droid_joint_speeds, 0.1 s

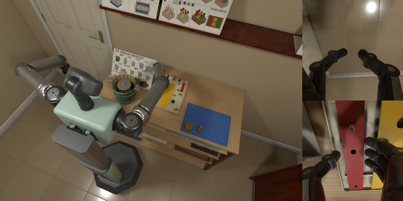R joints 90 12 -129 51 -58 23 -136, 670 -203 43, 0 -1 -100, 2 -100 1, 45, tips 0 -32 145, 23 31 146, 0 30 147, -23 31 146. L joints 97 79 -123 94 -63 -1 95, 420 545 52, 1 1 -100, -99 15 -1, 19, tips 0 19 145, 23 -102 129, 0 -17 147, -23 -103 129. Torso joints 839. Base. Camera -236 -436 1327, 50 17 -85, 36 -93 3

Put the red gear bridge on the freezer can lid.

[-0.06, 0.01, 0.01, -0.09, 0.02, 0.08, -0.01, 0.64, 0.000, 0.000, 0.000, 0.000, 0.000, 0.000, 0.000, 0.000, 0.000, 0.000, 0.000, 0.000, 0.00, 0.00, 0.00, 0.00, 0.00, 0.00, 0.00, 0.85, 0.000, 0.000, 0.000, 0.000, 0.000, 0.000, 0.000, 0.000, 0.000, 0.000, 0.000, 0.000, 0.000, 0.000, 0.000, 0.00]
